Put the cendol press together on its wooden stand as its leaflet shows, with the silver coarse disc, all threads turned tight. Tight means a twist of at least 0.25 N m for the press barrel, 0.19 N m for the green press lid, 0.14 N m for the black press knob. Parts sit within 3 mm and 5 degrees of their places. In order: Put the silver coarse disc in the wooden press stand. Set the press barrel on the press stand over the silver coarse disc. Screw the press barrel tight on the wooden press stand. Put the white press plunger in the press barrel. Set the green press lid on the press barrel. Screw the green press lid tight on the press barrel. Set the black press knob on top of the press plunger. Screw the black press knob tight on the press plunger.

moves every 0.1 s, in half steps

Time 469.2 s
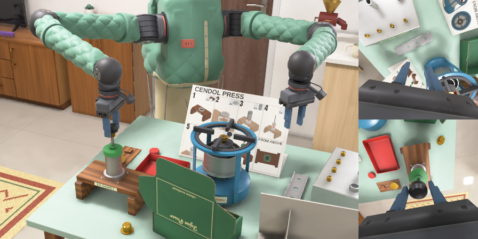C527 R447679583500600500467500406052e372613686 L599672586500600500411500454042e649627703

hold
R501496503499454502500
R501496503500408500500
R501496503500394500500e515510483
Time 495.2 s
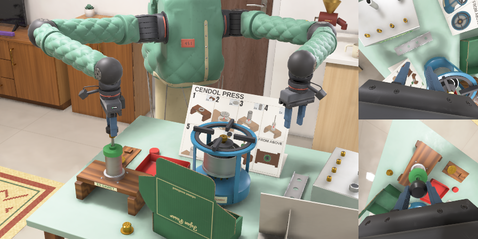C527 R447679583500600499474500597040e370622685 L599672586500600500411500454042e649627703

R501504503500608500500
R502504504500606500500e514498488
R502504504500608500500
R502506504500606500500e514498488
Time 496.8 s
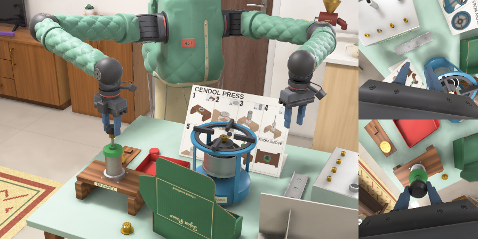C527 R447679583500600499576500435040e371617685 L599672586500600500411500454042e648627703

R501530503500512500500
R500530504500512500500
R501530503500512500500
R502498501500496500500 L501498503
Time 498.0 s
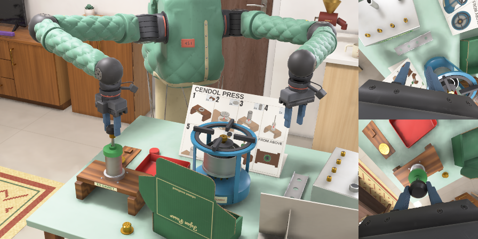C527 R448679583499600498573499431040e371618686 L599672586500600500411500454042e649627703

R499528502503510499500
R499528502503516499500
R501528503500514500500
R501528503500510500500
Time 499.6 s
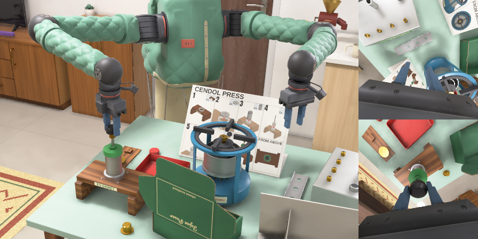C527 R448679583500600499568500426053e371618686 L599672586500600500411500454042e649627704

hold
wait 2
R501496503
R501492503
R501472503
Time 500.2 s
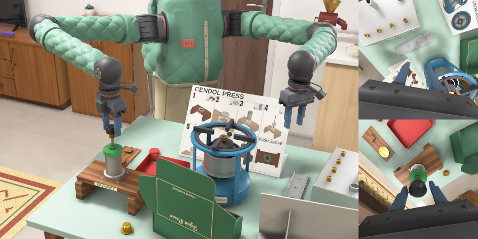C527 R447679583500600499568500426054e371618686 L599672586500600500411500454042e649627703

R501452505
R503436514500494500500
R505428526500488500507
R509438552500478500500
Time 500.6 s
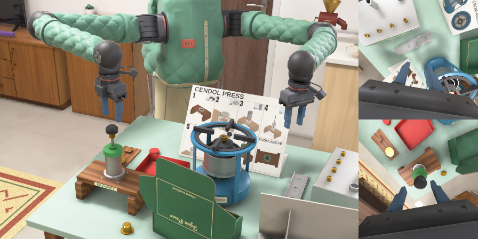C527 R448665587500600499572499431061e370615688 L599672586500600500411500454042e649627704

R513456575500466500507e484494519
R513470594500456500500e475500527
R516482605502450501507e472508527
R518488611502450501500 L501498503
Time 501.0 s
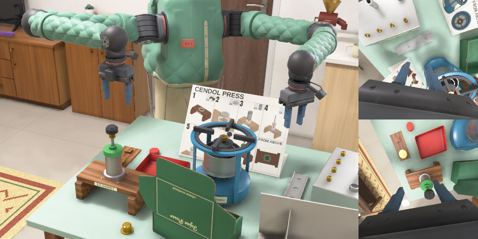C527 R450660604500600499589500455076e362615696 L599672586500600500411500454042e649627703

R518490606502452501504
R515492588503458499500
R513492564503470499500
R509496540503482499500
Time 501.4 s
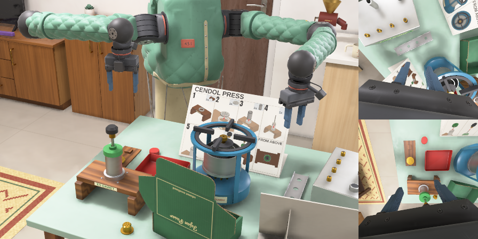C527 R454658624500600499599500485080e355618703 L599672586500600500411500454042e649627703

R505496519
R502496508500498500500
hold
hold
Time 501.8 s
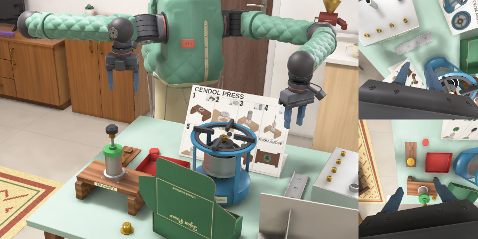C527 R454658625500600499599500487080e355619704 L599672586500600500411500454042e649627703

hold
hold
hold
hold
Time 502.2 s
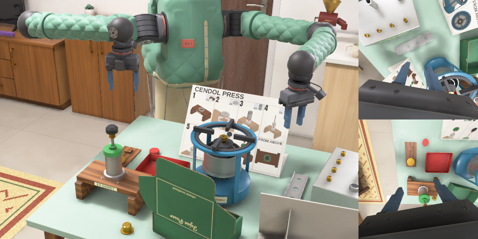C527 R454658625500600499599500487080e355619704 L599672586500600500411500454042e649627703

hold
hold
hold
hold
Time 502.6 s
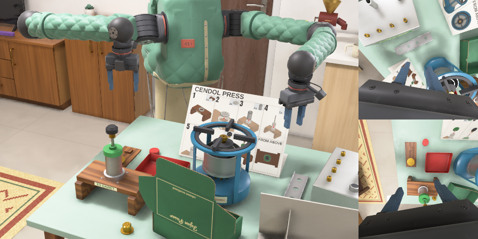C527 R454658625500600499599500487080e355619704 L599672586500600500411500454042e649627703

done
